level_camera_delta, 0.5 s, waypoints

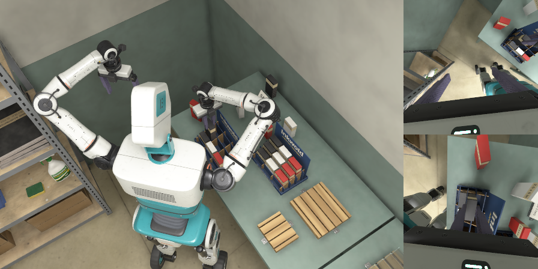R -89 1554 1033, 0 100 0, 87 0 49, 27. L -444 1304 1052, 0 100 0, 97 0 -26, 128. Base. Camera 1716, -7 84 53, 100 8 0

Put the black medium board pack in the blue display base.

R500544500500500500473 L500500500 B500500500
